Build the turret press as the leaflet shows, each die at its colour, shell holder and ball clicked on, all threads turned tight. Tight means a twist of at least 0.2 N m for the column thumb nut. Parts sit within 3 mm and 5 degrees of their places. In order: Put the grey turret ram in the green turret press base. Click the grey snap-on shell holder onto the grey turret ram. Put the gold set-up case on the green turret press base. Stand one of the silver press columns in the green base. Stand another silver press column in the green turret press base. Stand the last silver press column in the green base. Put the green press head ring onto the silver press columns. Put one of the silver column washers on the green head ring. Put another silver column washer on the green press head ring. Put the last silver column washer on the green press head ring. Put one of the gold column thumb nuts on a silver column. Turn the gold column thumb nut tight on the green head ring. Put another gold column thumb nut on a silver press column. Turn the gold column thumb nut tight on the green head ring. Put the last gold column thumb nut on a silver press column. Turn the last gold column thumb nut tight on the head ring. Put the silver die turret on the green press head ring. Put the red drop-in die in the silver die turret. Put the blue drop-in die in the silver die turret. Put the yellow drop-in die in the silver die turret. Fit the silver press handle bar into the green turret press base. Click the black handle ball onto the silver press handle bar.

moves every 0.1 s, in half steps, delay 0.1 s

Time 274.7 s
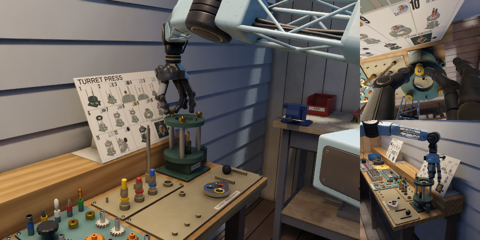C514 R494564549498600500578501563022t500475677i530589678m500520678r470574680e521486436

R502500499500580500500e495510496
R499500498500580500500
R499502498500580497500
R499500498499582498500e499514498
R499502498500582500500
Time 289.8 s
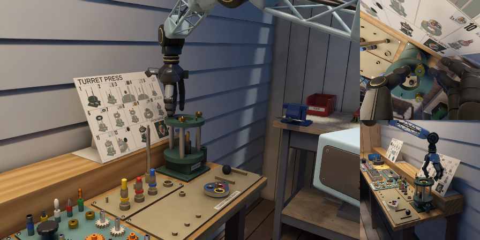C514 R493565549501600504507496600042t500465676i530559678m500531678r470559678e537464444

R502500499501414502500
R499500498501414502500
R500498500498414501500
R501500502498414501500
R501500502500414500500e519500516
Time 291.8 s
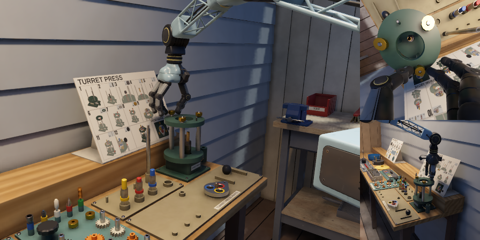C514 R493565549495600497412495452028t500474676i530559678m500525678r470559678e553463455

Rt500503500m500490498
Rt500504500m500491498
Rt500506500m500490498
Rt500507500
Rt500509499
Rt500509497
Rt500509496
hold
R499500498500504500500
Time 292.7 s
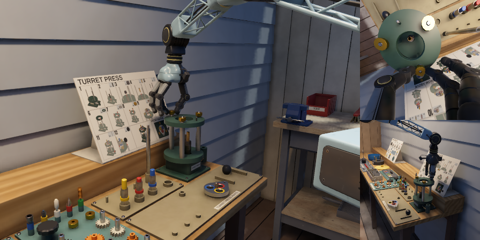C514 R493565549495600497412495452021t500477677i530559678m500522679r470559678e553462455

R499500498500522500500e490496493
R499500498500544500500
R499500498500566500500
R499500498500580500500
R499500498500586500500
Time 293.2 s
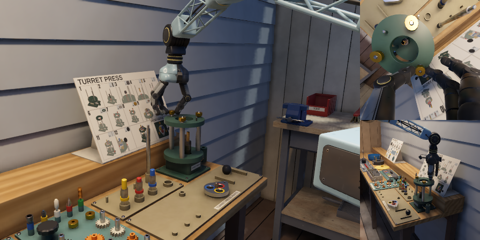C514 R493565549495600499401494488021t500477676i530559678m500522679r470559678e551461453

R500500500500588500500
R500500500500586497500
R500500500500586497500
R498500501500586500500e470506480
R498498501500586500500
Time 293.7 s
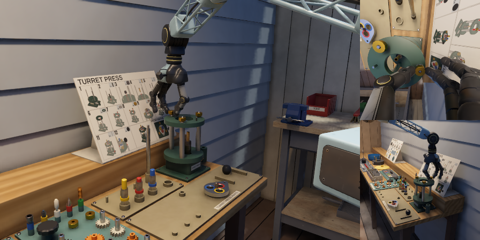C514 R493565549496600503423495564021t500477676i530559678m500521679r470559678e545460449

R498500501500586497500
R500500500500588497500
R500500500502586499500
R501500502500584500500
R501498502500584500500
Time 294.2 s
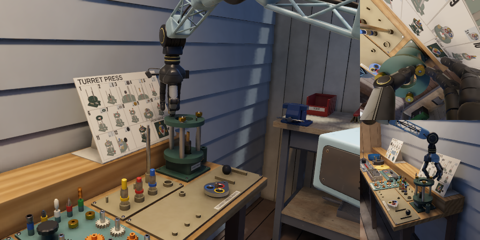C514 R493565548500600504493496600021t500477676i530559678m500521679r470559678e538462445

R501500502500584500500
R501500502500584497500
R500500500499584498500
R501500502500582500500
R503498500500582500500e486524498
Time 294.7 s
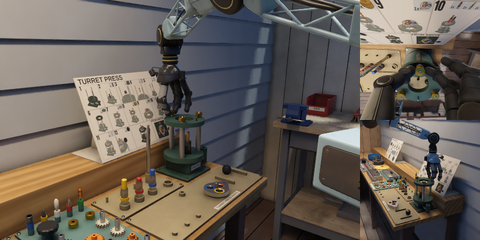C514 R493565549503600502566496575021t500477676i530559678m500521679r470559678e534468443

R501498502502584499500
R500500500500584497500
R502498499500584500500
R503500500500584500500
R503500500500582500500
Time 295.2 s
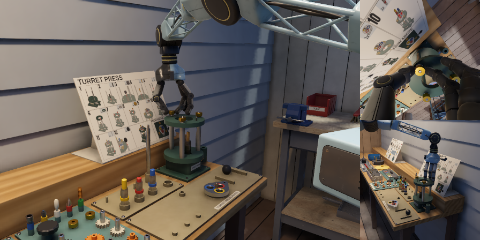C514 R493565549505600500600495507021t500477676i530559678m500521679r470559678e532473443

R503500500500582500500
R502498499500584500500
R502500499499584498500
R502500499499584498500e498520504
R502500499500578500500e489520495
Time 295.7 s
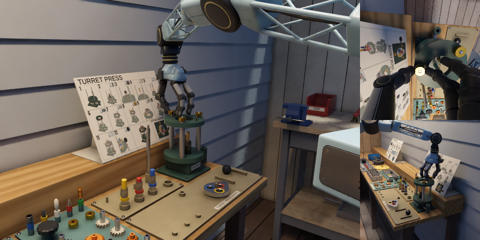C514 R493565549504600496576494435021t500477676i530559678m500521679r470559678e532477445

R500498497500568500500
R500500497500550500500
R502500499500524500500
R502498499500506500500
hold
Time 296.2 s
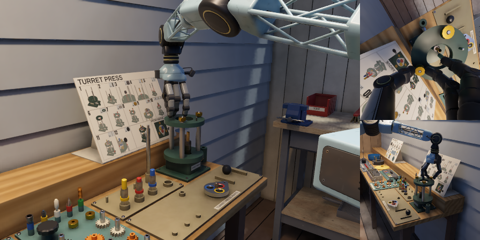C514 R493565549502600495540495408021t500477676i530559678m500521679r470559678e531480445

hold
Rt500487500m500508500
Rt500489499m500506499
Rt500490498
Rt500490499m500507499
Rt500496500m500505500
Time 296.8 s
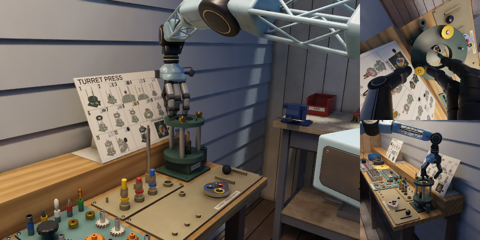C514 R493565549502600495540494408036t500467675i530559678m500527678r470559678e531480445

Rt500499501m500503500
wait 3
Rt500501500
hold
hold
R500500500500478500500
R500500500498454501500e498504497
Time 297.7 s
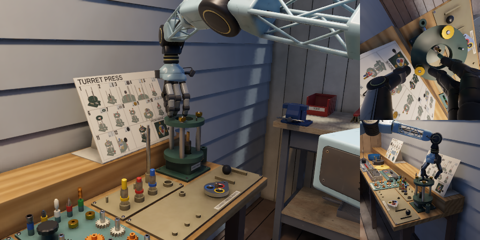C514 R493565549502600495540494408042t500465676i530559678m500530678r470559678e531480445

R500500500498434501500
R499500498500422500500
R502498499501418502500e504478499
R502498499501418502500
R502500499500418500500
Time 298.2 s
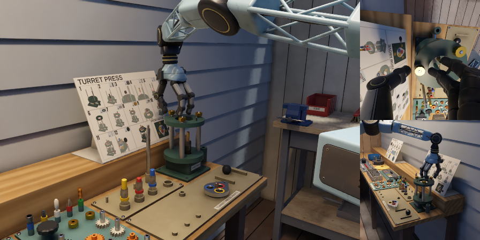C514 R493565549504600496585495448042t500465676i530559678m500530678r470559678e531478444

R497498500500416500500
R500500500500416500500
R503498500501418502500
R500498500500418503500
R499498498500416500500
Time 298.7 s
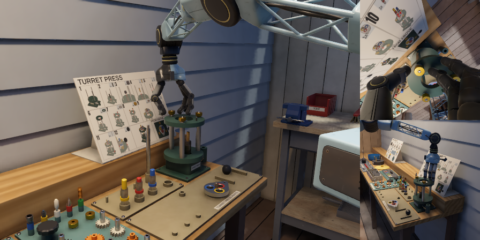C514 R494566549505600500599495515042t500465676i530559678m500530678r470559678e532473443

R500500500500416500500
R500498500500416500500
R502500499500418500500
R502500499500418500500
R502498499498418501500
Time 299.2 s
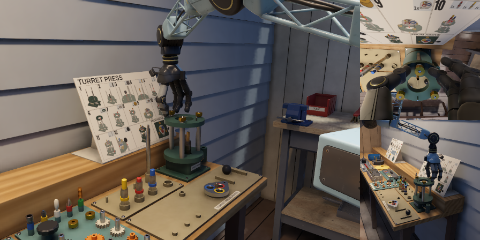C514 R493565549503600503553496585042t500465676i530559678m500530678r470559678e534467443

R501500502500416503500
R501498502501416502500e514482505
R502500499500416500500
R499500498500414500500
R501500502498414501500
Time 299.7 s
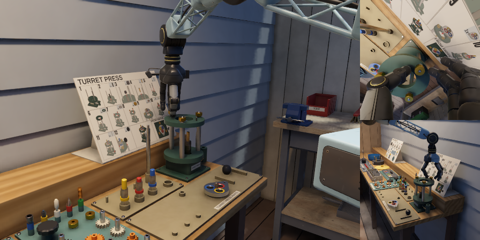C514 R493565549499600504477496597042t500465676i530559678m500530678r470559678e538462445

R503498500498414501500
R500498500501414502500
R500500500501414502500
R502500499498414501500
R501500502498414501500e517506517
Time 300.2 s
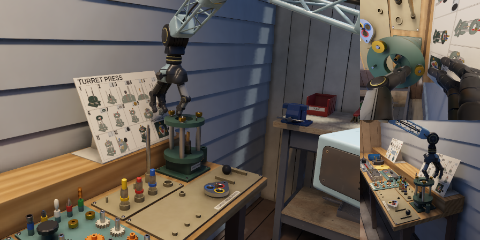C514 R493565549496600502414495550042t500465676i530559678m500530678r470559678e545460449

R500500500500414500500
R500502500500414500500
R500500500498420501500
R501500502498430501500
R500500500501450502500
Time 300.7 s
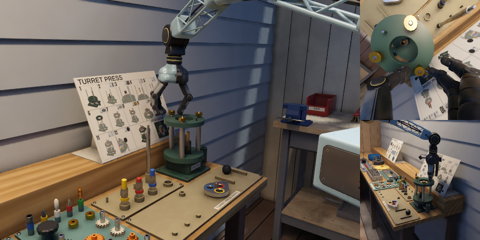C514 R493565549495600498404495474042t500465676i530559678m500530678r470559678e550462454

R499498498501476502500
R502498499500494500500
hold
hold
Rt500512500m500494502
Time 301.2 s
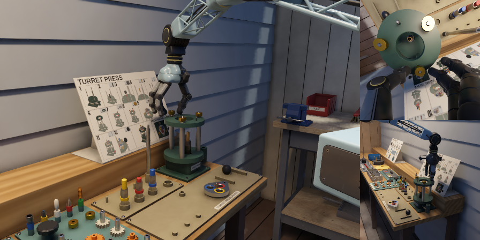C514 R493565549495600497412494452042t500465676i530559678m500530678r470559678e552462455

Rm500492500
Rm500491499
Rm500489498
Rt500503500m500490498
Rt500504500m500490498
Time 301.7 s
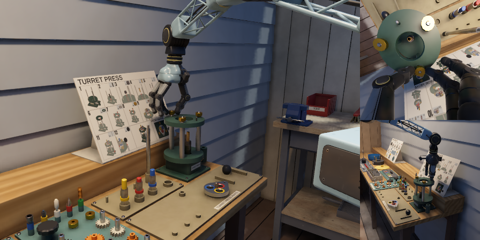C514 R493565549495600497412494452023t500475676i530559678m500522678r470559678e552462455

Rt500506499m500490497
Rt500508498
Rt500510497
Rt500511497
Rt500512496
hold
R500500500500504500500
R499500498500522500500
R497500500500544500500
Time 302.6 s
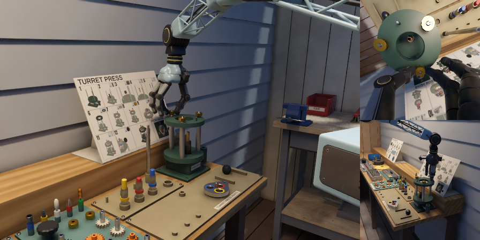C514 R493565549495600497412494453021t500478676i530559678m500522678r470559678e552462455

R497498500500566500500
R499498498500580500500
R499500498502586499500
R498500501500586497500
R498498501499586498500e473504480
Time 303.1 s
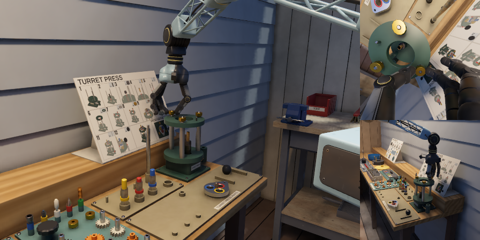C514 R493565549495600500401495513021t500478676i530559678m500522678r470559678e549460452

R498500501500586500500
R498498501502586499500
R498498501502586499500
R500500503502588499500
R500498503500588500500
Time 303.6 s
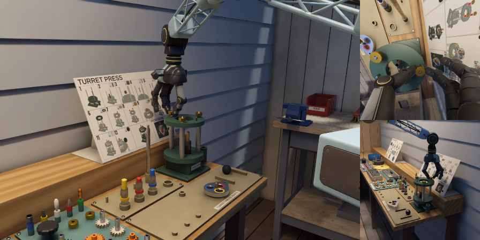C514 R493566548497600503440496580021t500478676i530559678m500522678r470559678e542460447

R500498503499586498500t500499500
R501500502499584498500t500499499
R501500502502584499500
R502500499502584499500t500503498e475520486
R502498499499584498500t500506498
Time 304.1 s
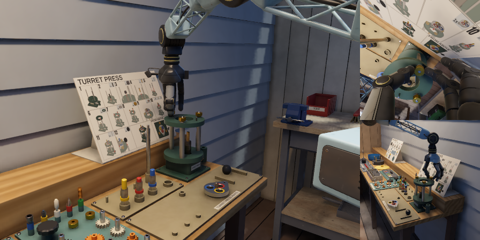C514 R493566549501600504517496599022t500474676i530559678m500520678r470559678e537464444

R499498498499582498500t500509497
R502500499500582500500
R502498499502584499500t500503500
R500498500500584497500t500504500
R500500500499584498500t500506500
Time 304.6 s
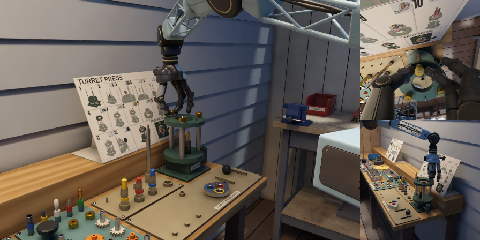C514 R493565549504600502581496558022t500475676i530559678m500520678r470559678e533470443

R499500498500582500500t500509499
R500500497500582500500t500510499
R502500499500584500500t500512497
R502500499500584500500e494520505
R502500499499584498500
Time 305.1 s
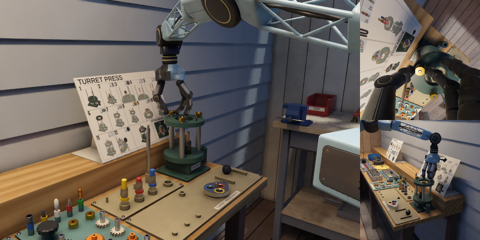C514 R493565549504600498599495484021t500477677i530559678m500521678r470559678e532475445

R502502499499582498500t500500498
R503500498499582498500t500500497e497514500
R503500498500580500500t500500496e488516494
R499500498502570499500t500504496
R498500501500550500500t500507496
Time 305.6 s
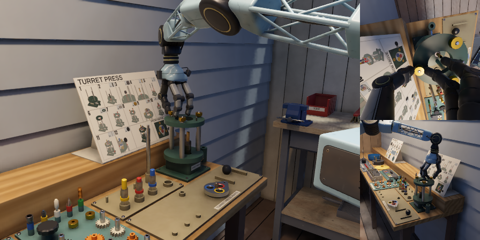C514 R493566549502600495559495420022t500474676i530559678m500520678r470559678e531480445

R498498501500524500500t500510497
hold
hold
Rt500502502
Rt500487500m500507499
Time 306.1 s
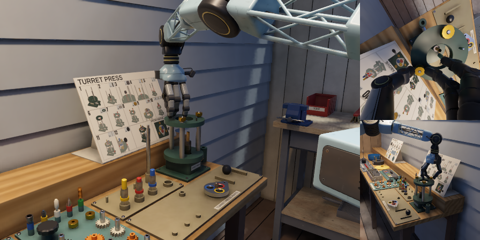C514 R493566549501600495539494408021t500476674i530559678m500520678r470559678e530481445

Rm500506499
Rt500491497
Rt500495499m500509500
R503500500t500499501m500506501
Rt500500502m500504501
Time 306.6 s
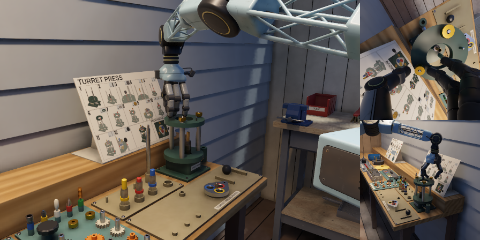C514 R493566549501600495540495408041t500465674i530559678m500529677r470559678e530480444

hold
Rt500501501
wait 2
R500500500500478500500
R500500500500454500500
R500498500500434500500
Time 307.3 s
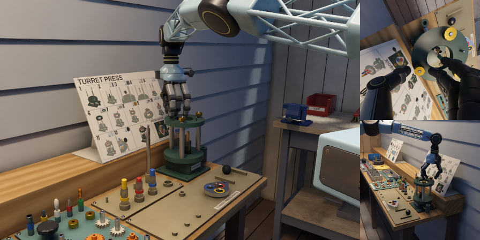C514 R493566549502600495550495413043t500465676i530559678m500531678r470559678e530480445

R502498499500422500500
R502500499500418500500
R502500499500418500500
R500498500498416501500
R500498500498416501500
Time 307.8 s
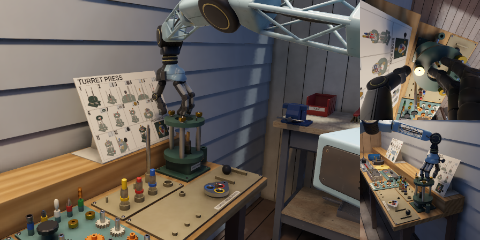C514 R493566549505600497595495469042t500465676i530559678m500531678r470559678e531478444

R501500502501418502500
R500500500501418502500
R499498498500416500500
R502498499500416500500
R502500499500418500500
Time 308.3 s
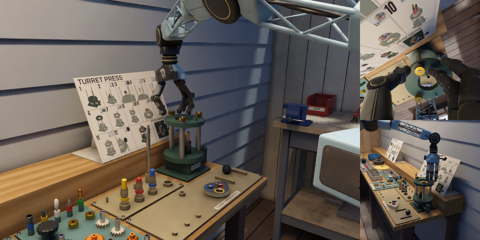C514 R493566549505600501589496545042t500465676i530559678m500531678r470559678e532473443

R500498500501418502500
R500500500501416502500
R500500500500416500500
R502498499500418500500
R500498500498418501500
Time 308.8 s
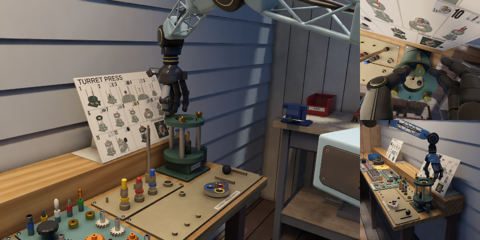C514 R493566549502600504532495595042t500465676i530559678m500531678r470559678e535466443

R500498500498416501500
R501500502500414500500e518486507
R503502500500414500500
R500500497498414501500
R501498502500414503500
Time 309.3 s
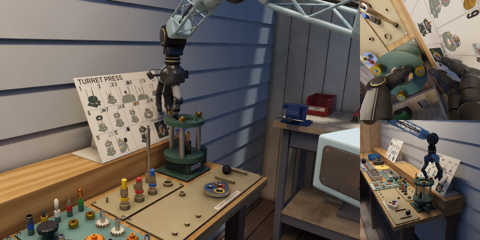C514 R493566549498600504454496589042t500465676i530559678m500531678r470559678e540462446

R501498502501414502500
R502500499500414500500
R499500498498414501500e521502515
R501500502498414501500
R501500502500414500500
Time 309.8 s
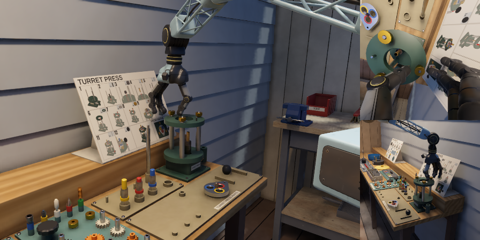C514 R493565549495600501404495528042t500465676i530559678m500531678r470559678e546460450

R500500500500414500500
R500500500498420501500
R500500500498430501500
R502500499501450502500
R499498498501476502500
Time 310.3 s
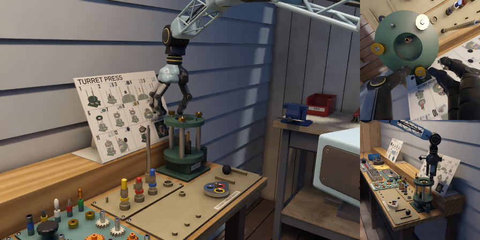C514 R493566549495600497410495457042t500465676i530559678m500531678r470559678e551463455

R500498500
hold
hold
hold
Rt500508500m500492500
Rt500512500m500491499
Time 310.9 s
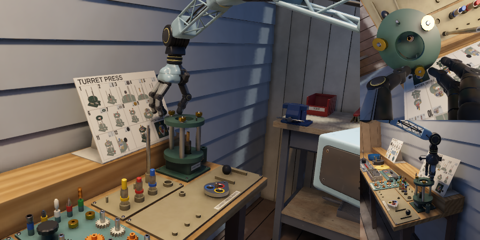C514 R493566549495600497412494452042t500465676i530559678m500531678r470559678e552462455

Rm500491499
Rm500491499
Rm500491499
Rt500504500m500491499
Rt500506500m500490498
Rt500508499
Rt500510498
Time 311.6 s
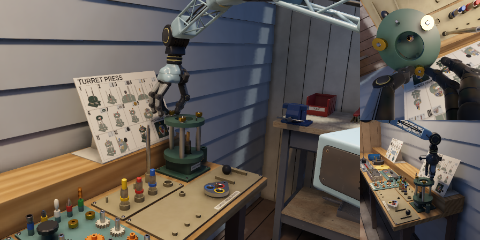C514 R493565549495600497412494452022t500476677i530559678m500521678r470559678e552462455

Rt500511496
Rt500512495
hold
R499500498500504500500
R499500498500522500500
R499500498499544498500
R499500498499566498500
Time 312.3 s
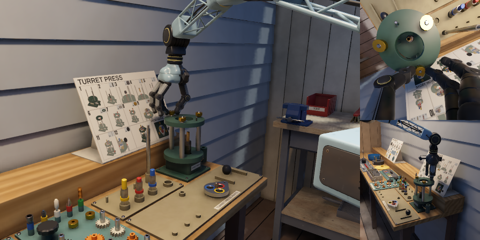C514 R493565549495600498409494458021t500478676i530559678m500522679r470559678e552462455

R499500498500580500500e476492480
R499500498502586499500
R497500500500586497500
R498500501500586497500
R500500500502586499500
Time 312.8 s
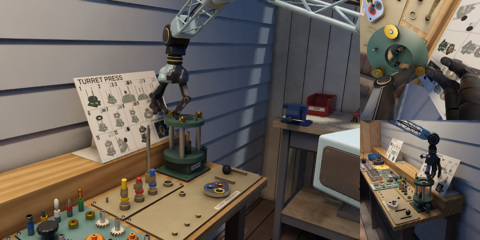C514 R493566549495600501404495529021t500477676i530559678m500522679r470559678e546461450

R498500501502586499500
R498500501500586500500
R498500501500586500500
R500500500499586498500
R498500501500586497500
